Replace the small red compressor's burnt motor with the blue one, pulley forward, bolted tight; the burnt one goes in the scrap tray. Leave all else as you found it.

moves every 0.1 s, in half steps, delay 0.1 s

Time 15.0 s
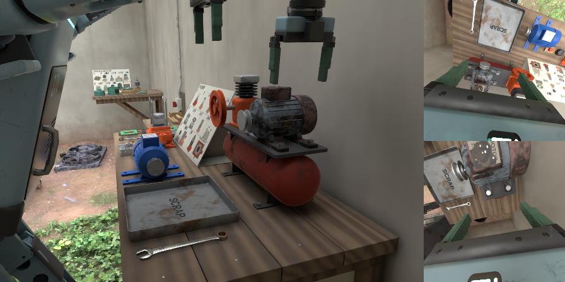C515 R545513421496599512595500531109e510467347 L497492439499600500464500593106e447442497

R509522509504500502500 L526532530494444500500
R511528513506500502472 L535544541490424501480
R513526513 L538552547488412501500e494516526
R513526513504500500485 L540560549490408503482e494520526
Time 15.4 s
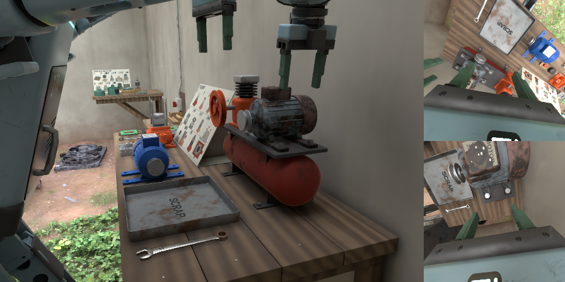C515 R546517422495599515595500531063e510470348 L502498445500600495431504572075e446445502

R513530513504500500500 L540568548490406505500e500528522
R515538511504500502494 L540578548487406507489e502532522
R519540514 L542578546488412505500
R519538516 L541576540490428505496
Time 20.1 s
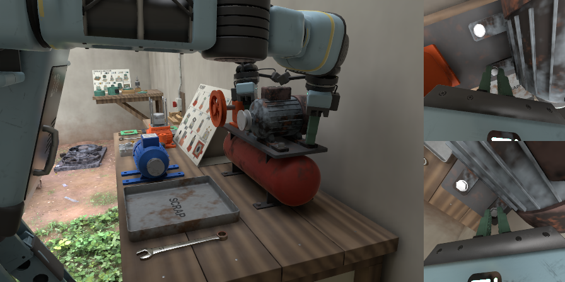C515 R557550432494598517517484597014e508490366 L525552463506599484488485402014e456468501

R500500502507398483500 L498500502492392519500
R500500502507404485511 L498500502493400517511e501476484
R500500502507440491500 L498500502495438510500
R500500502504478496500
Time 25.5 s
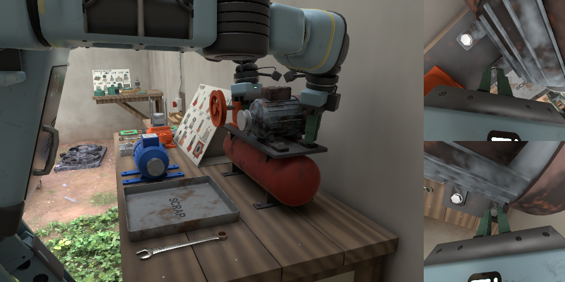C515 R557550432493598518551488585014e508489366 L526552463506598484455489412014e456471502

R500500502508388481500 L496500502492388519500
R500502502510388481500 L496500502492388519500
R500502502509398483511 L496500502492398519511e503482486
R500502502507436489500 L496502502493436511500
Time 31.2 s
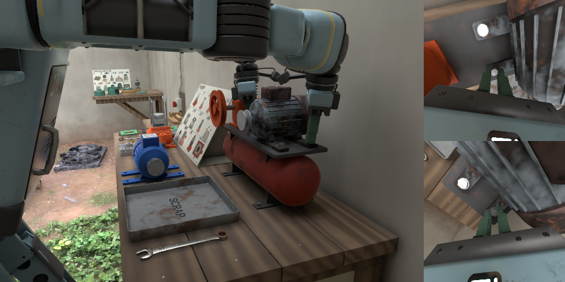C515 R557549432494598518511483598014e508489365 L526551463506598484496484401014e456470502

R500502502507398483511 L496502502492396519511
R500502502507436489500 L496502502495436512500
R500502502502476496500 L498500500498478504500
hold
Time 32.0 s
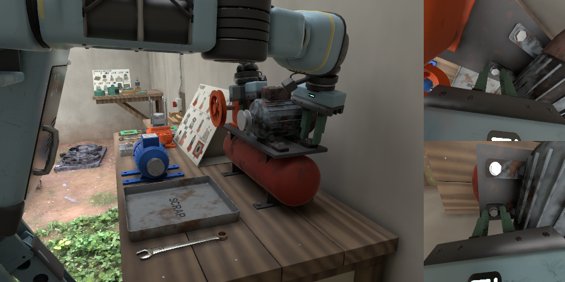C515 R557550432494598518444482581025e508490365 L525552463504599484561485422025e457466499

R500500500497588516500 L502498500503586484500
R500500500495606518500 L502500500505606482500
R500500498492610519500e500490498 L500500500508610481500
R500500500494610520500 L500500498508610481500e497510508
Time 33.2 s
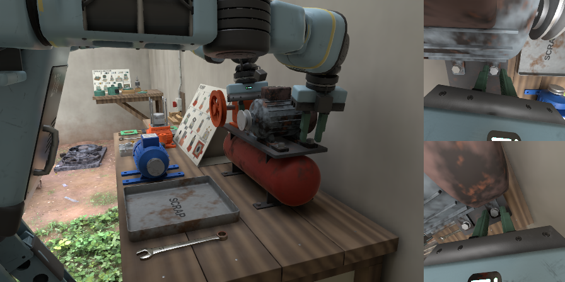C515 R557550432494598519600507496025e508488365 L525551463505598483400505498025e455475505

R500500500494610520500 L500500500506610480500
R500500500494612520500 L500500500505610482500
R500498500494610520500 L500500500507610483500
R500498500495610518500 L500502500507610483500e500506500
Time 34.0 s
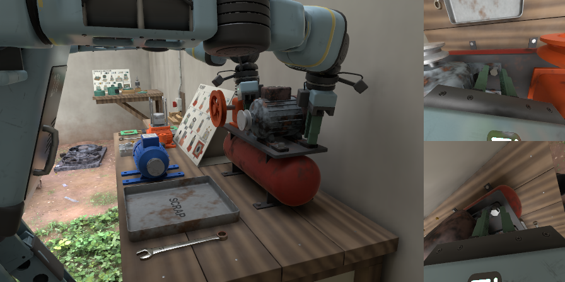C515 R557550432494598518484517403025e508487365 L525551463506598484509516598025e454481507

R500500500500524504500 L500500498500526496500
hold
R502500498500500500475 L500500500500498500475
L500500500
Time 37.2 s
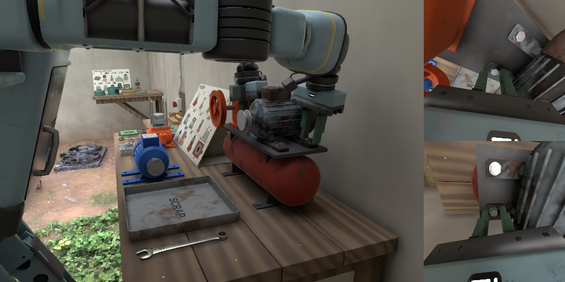C515 R557549432494598518444481580025e508490365 L525551463505599484562485423025e456467500

hold
R500500500500508502500 L500500502498506496500
R500500500497546508500 L500500500501544490500
R500500500495588516500 L500500500503586484500e497510510
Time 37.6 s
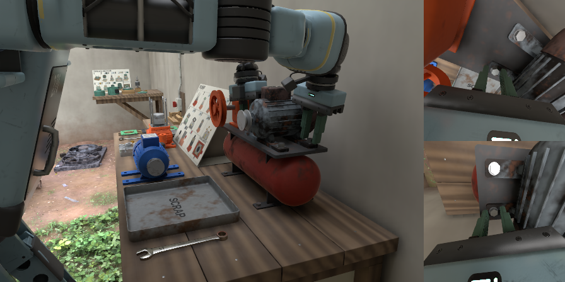C515 R557549432494598518449481584025e508490365 L525551463505599484557484419025e456467500

R500500500495606518500 L500500500505606482500
R500500500495610518500 L500500500507610483500
R500500500494612520500e500490500 L500502498508610481500
R500500500494610520500 L500500500506610480500
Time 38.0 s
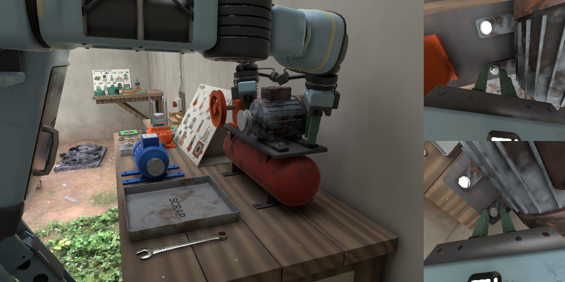C515 R557549432494598519526484595025e508489365 L525551463505599484481485403025e456470502

R500498500492610519500 L500500500505610482500
R500502500492610519500 L500502500507610483500
R500500500494610520500 L500500500507610483500e500510504
R500500500494610520500 L500500500507612483500
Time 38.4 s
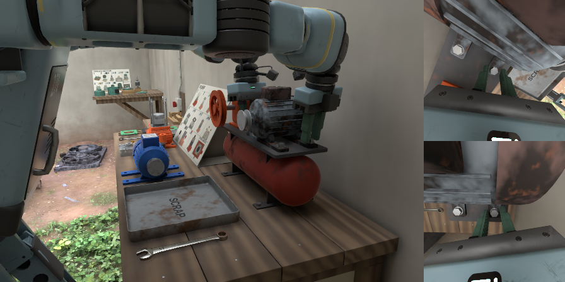C515 R557549432494598518589497546025e508488366 L525551463506599484415496448025e455474504

R500500498494610520500 L500500500507610483500
R500500500493612517500 L500500500505610482500
R500500500493612517500 L500500500505610482500
R500500502494610520500 L500502500507612483500e498508502
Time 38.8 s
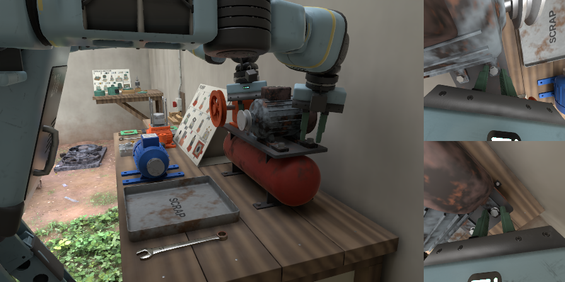C515 R557549432494598518593512465025e508488365 L525551463505598483404510528025e455477505

R500500500494610520500 L500500500508612481500
R500500500494610520500 L500498498506612480500
R500500500494610520500 L500502500507610483500
R500498500492612519500 L500500500507610483500
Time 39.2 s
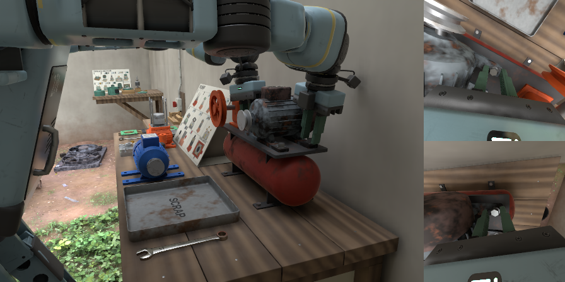C515 R557549432494598519536520409025e508487365 L525551463506598483458518589025e454479506

R500500500492610519500 L500500500507610483500e500504500
R500500500495602518500 L500500500507602485500
R500500500497566512500 L500500500505566490500
L500502500500524496500
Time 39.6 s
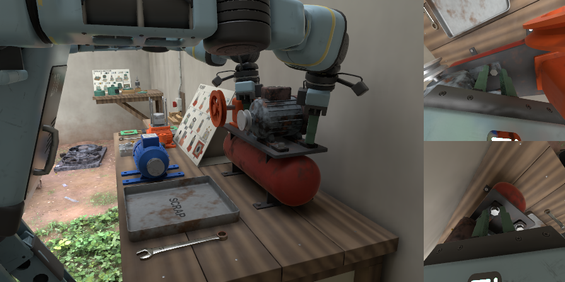C515 R557549432494598519460515409025e508486365 L525551463505599484533514593025e454481506

hold
R500500500500500500475 L500500500500500500475
hold
hold
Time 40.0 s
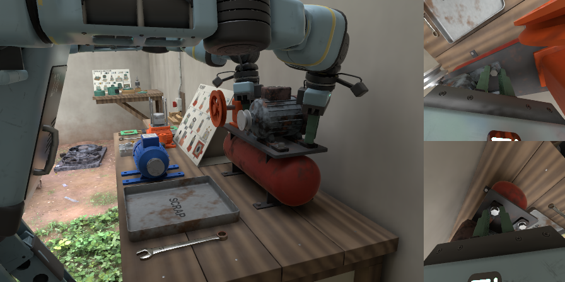C515 R557549432493598519456514411017e508486365 L525551463505599484537513592016e454482507

hold
hold
hold
R500500502503454490500 L500500500495454508500
R500500502505408482500 L500498500493408515500
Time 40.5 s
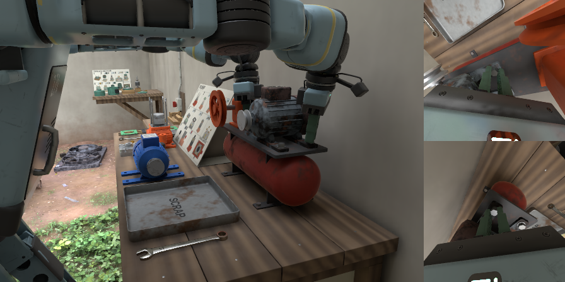C515 R557549432493598518456514411014e508486365 L525551463505599484537513592014e454482506

R500500502508390481500 L500500500493390517500
R500500502508388481500 L500500500493388517500e500486498
R500500502508390481500 L500500502491388517500
R500502502507390483500 L500500502491390517500
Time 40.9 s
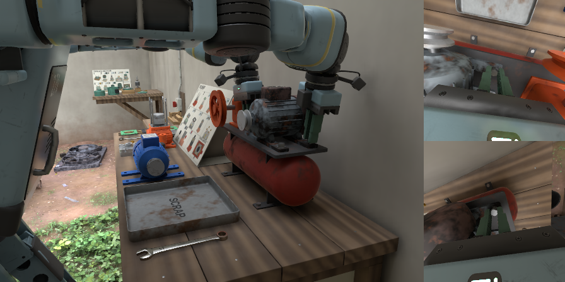C515 R557549432494598518530519406014e508487365 L525551463506599484464516592014e454480506

R500502502507390483500 L500500502492390519500
R500502502508390481500 L500500504492390519500e500484496
R500502502508388481500 L500500504493388517500
R500502504507388483500 L498500504495388518500
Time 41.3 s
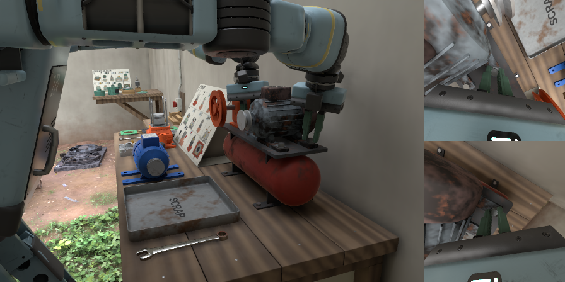C515 R557549431494598518590513459014e508488365 L525551463505598483407511535014e455477505

R500502504507390483500 L498502504494388520500
R500502504508390481500 L498502504492390519500
R500502502508388481500 L496502504492390519500e500484496
R500500504508388481500 L496502504492390519500
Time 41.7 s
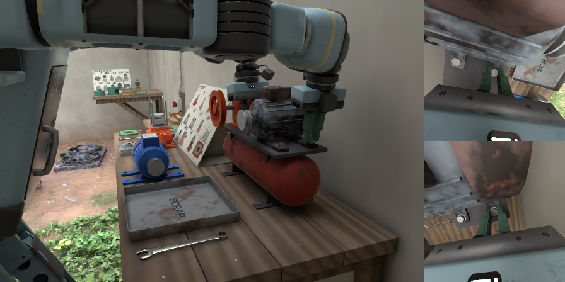C515 R557549432494598518592499540014e508489365 L526551463506598483411498454014e455475504

R498500504508390481500 L496502504492390521500
R498500504508390479500 L496500504492388521500e503480488
R498500502508390481500 L494500503492390521500
R498500502508388481500 L494500501492390521500
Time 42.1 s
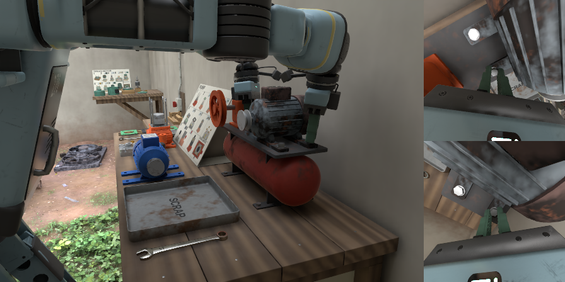C515 R557549432493598518542487590014e508489365 L526551463507598483464487407014e455471503

R498500502508390481500 L494500501492390521500
R498502502507396483511 L494500501492396519511
R498502502505434490500 L494500501495434512500
R500502502502476496500
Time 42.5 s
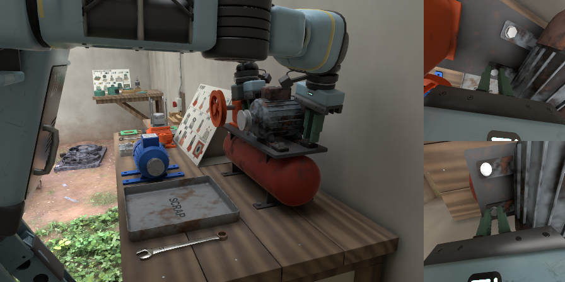C515 R557549432494598518453481587018e508490365 L525551463506599484553483417024e456467501

L498500502500494502500
R498498500 L498502502
R498498500
R500498500500508502500 L500502502498506496500
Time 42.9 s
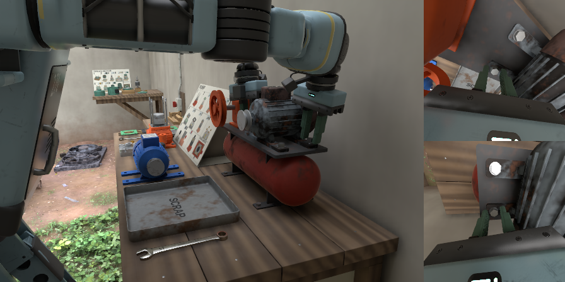C515 R557549432494598518444481581025e508490365 L525551463504599484561485422025e456467500

R500500500497546508500 L500502500501544490500
R500500500495586514500e502492498 L500500500503586484500e497510510
R500500500495606518500 L500500500505606482500
R502500500494610520500 L500500500507608483500
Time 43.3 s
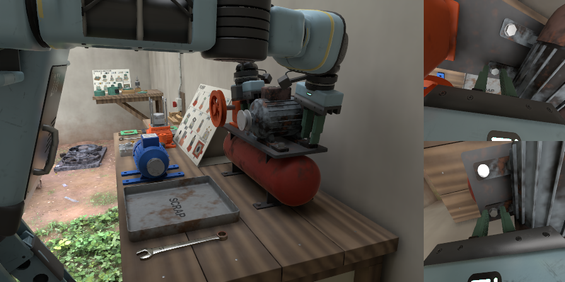C515 R557549432494598518475481595025e508489365 L525551463505598483532483407025e456468501

R500500500494610520500 L500500500508610481500
R500500500494610520500 L500500500506610480500
R500500500492612519500 L500500500505612482500
R500500500492612519500 L500500500507612483500e500512504
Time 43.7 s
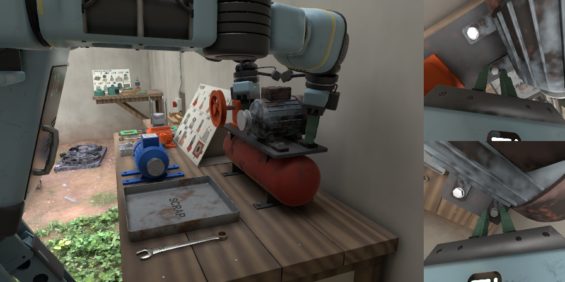C515 R557549432494598519554488583025e508489365 L525551463506598484452488413025e455472504

R500500500495610518500 L500500500507610483500
R500500498495610518500 L500500500507610483500
R500500500494610520500 L500502498505610482500
R500500502494610520500 L502500500505610482500
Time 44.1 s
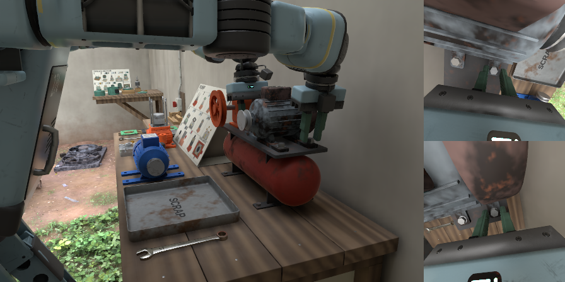C515 R557549432494598519599503516025e508488365 L525551463505599484403501477025e455475505

R500500500494610520500 L500500502507610483500e498508504
R500500500494608520500e500490502 L500500500508608481500
R500500500492610519500 L500500498506610480500
R500498500492610519500 L500500498505610482500
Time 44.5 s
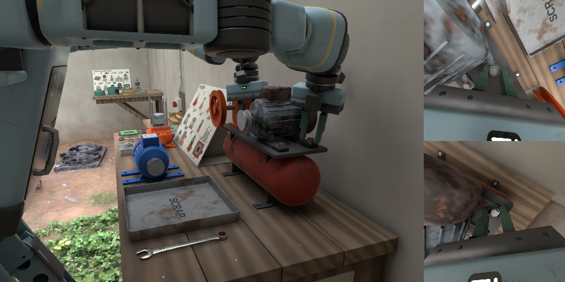C515 R557549432494598519577517439025e508487365 L525551463506599484418514556025e454478506

R500500500494610520500 L500502500507612483500
R502500500495610518500 L500500500507610483500
R500500500492610519500 L500500500507610483500e500504500
R498500500495602518500 L500502502507602483500
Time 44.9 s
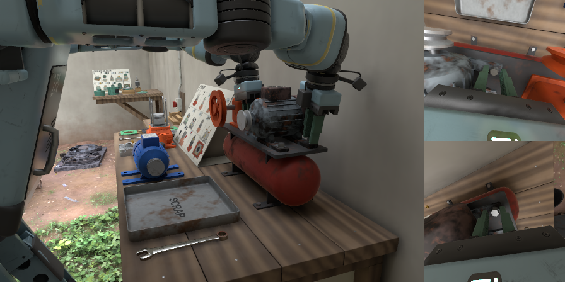C515 R557549432494598519505519402025e508486365 L525551463505598483488517598025e454481507

R500500500497564512500 L500498500505564488500
R500500498498524504500 L498500500502524496500
L500500500500504500500
R502500500500500500475 L502500500500500500475
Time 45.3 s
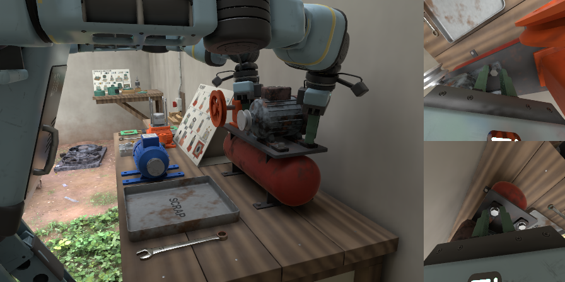C515 R557549432494598518456514411025e508486365 L525551463506599484537513592025e454482507

hold
hold
R500500502 L500500500
hold
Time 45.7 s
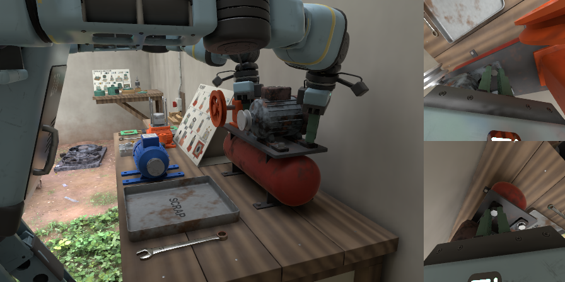C515 R557549432494598518456514411014e508486366 L525551463506599484537513592014e454482507

hold
R500500502505454492500 L500500500495454508500
R500500502505408484500 L500500500493408515500
R500500502508390481500 L500500500490390519500e502488498
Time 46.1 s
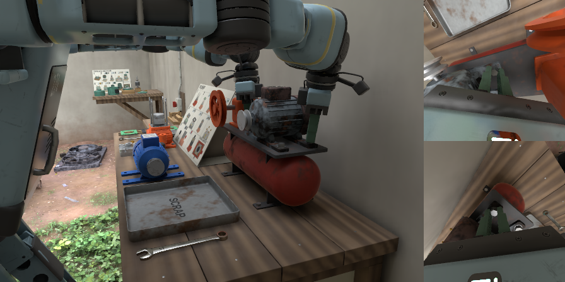C515 R557549432493598518478516404014e508486366 L525551463506599484515515598014e454481507

R500500502508390481500 L500500502491390517500
R500500502510390481500 L500500502493390517500
R500502502508390481500 L500500502492388519500
R500502502508390481500 L500502502492388519500
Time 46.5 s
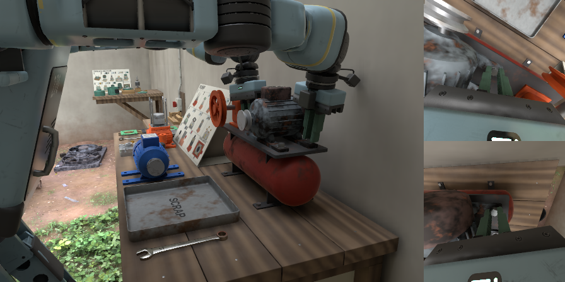C515 R557549432494598518557518420014e508487365 L525551463505599484437516576014e455479506

R500502502507388483500 L500502502493388517500e498486498
R500502502507390483500 L498502504493390517500
R500502502508390481500 L498502504493390517500
R500502502508390481500 L498502504492390519500
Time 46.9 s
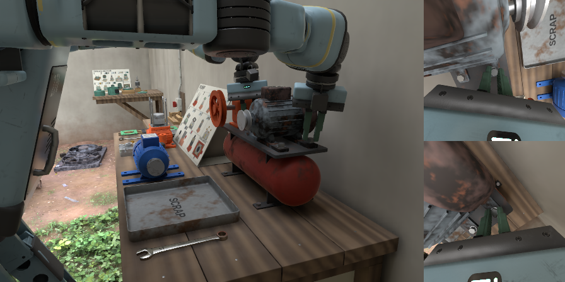C515 R557549432494598518599508489014e508488365 L525551463506598483400507504014e455477505

R500502502506390480500 L498502504494390520500e503482492
R500502502506388480500 L498502504494388522500
R500502502508388481500 L496502504492388521500
R500500502508390481500 L496500504492390519500
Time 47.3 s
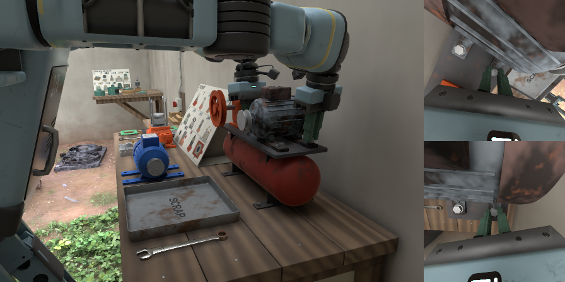C515 R557549432493598518575493566014e508488365 L526551463506598483430492429014e455474504

R500500502508390481500 L496500504492390519500
R500500502508390479500 L496500502492390521500e505480486
R500500502508388479500 L496500502492388521500
R500502502508388481500 L496500502492388521500
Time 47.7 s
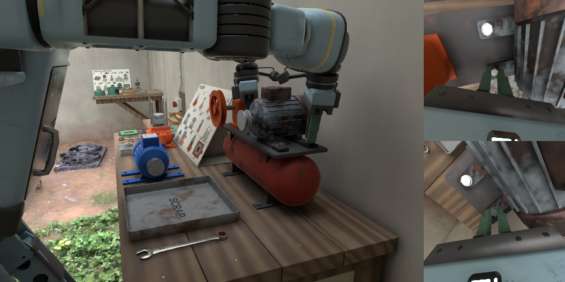C515 R557549432494598518502482598014e508489365 L526551463506598484505483402014e456470503

R500502502507396483511 L496500502492396519511
R500502502505436488500 L496502502495436512500
R500502502502478496500 L496502500498478504500
L498500500
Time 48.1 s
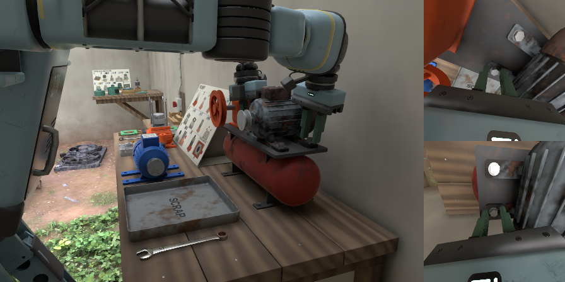C515 R557549432494598518445482582025e508490365 L525551463506599484560484422025e456467501

hold
hold
R500500500500508502500 L498500502498506498500
R500500500497546508500 L498500502501544492500
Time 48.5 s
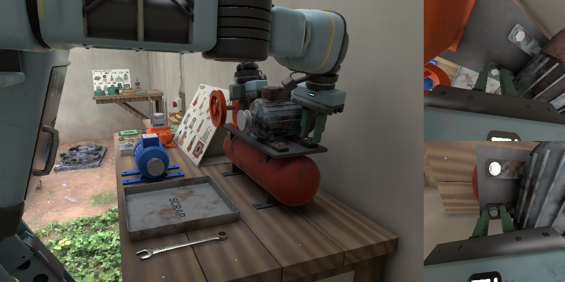C515 R557549432494598518445481581025e508490365 L525551463504599484561485422025e456467500

R498500500495586514500 L500500500505586484500
R500498500495606518500 L502502500506606480500e497512508
R502500500494610520500 L502500498506610480500
R500500500494610520500 L500498498505610482500
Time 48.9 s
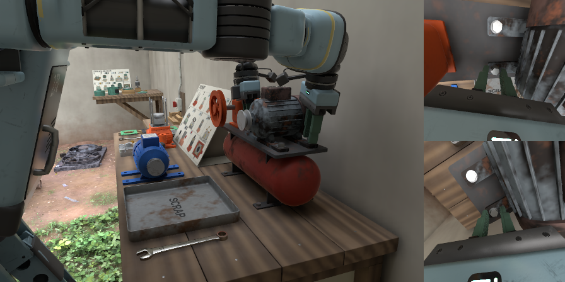C515 R557549432494598518505482598025e508489365 L525551463505598484501483401025e456469502

R498504500494610520500e502492496 L498504500507610483500
R500500500494610520500 L502500502508610481500
R502498500492610519500 L500500500507610483500
R500500500492610519500 L500500498505610482500
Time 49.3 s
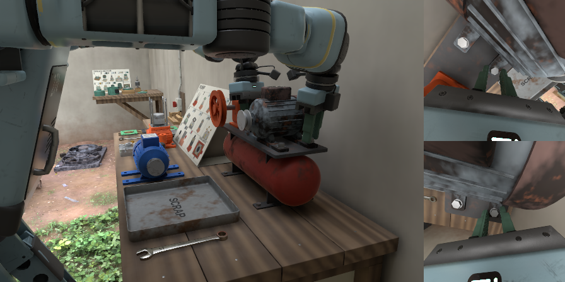C515 R557549432493598519577493563025e508488365 L525551463505599484427493432025e455473504

R500500500494612520500 L500500500505610482500
R500500500495612518500 L500500502507610483500e500508504
R500498500493610517500 L500500500507610483500
R500500500492610519500 L500500498505610482500
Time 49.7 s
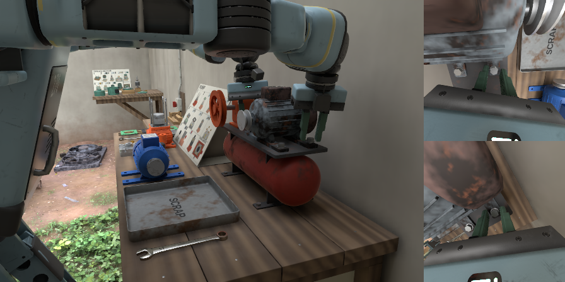C515 R557549432494598519599509485025e508487365 L525551463505599484401506508025e455476505

R502498500494610520500 L500500500506610480500
R500500500494610520500 L500502500508610481500e498508502
R500500500494610520500 L500500500507610483500
R500500500495610518500 L500498498507610483500
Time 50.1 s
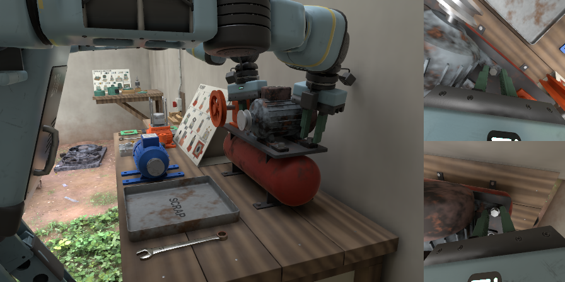C515 R557549432494598519554519418025e508487365 L525551463506598484440516578025e454479506

R498504498492610519500 L498504500507612483500
R500498500492610519500 L500500500507612483500
R500498502495602518500 L500500500505602484500e500504502
R500500500497564512500 L500500500503564490500
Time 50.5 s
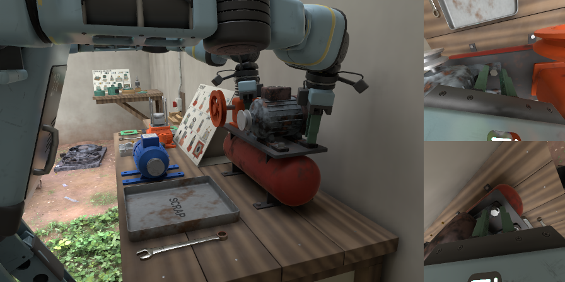C515 R557549432494598518475516405025e508486365 L525551463505599484519515597025e454482507

R500500498498524504500 L500500500502524496500
R500498500500504500500
R500502500500500500475 L500500500500498500475
hold
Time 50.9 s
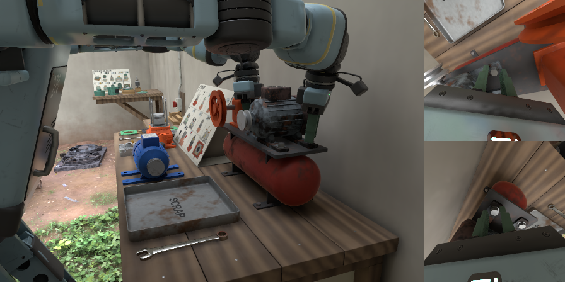C515 R557549432494598519456514411025e508486365 L525551463505599484537513592023e454482507

hold
R500500502
hold
hold
R500500502503456492500 L500500500498460506500
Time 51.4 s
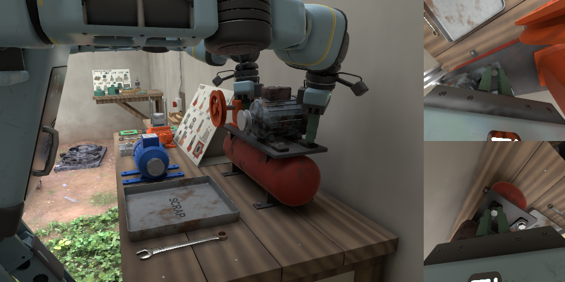C515 R557549432494598518456513411014e508486365 L525551463505599484537513592014e454482507

R500500502505414484500e498496500 L500500500493418513500
R500500502507398483500 L500500500493400515500
R500500502507396483500 L500500500493398517500
R500500502507396483500 L500500502493400517500
